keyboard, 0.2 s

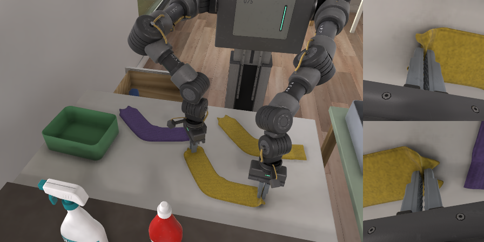R 49 839 820, 0 100 0, -32 0 95, 5. L 271 839 607, -4 99 -13, -96 0 28, 3. Base. Camera 1663, 0 65 76, 100 0 0

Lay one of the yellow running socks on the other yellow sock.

R> d1 r19 s3 z2 L> a3 r19 w1 x3
